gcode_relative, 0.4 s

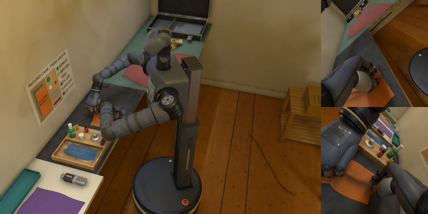R 435 -251 58, 0 0 -100, 53 85 0, 0, tips 16 41 123, 22 54 126, 4 56 125, -13 49 122, -28 51 109. L 304 -182 16, 0 -1 -100, 51 86 -1, 0, tips 16 -38 123, 21 -53 124, 3 -48 126, -12 -47 122, -28 -49 109. Base. Camera 407 1260 1343, -20 -73 -65, -97 25 1

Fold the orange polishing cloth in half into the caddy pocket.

T2 G91 G1 X-1.0 Y1.9 Z13.9
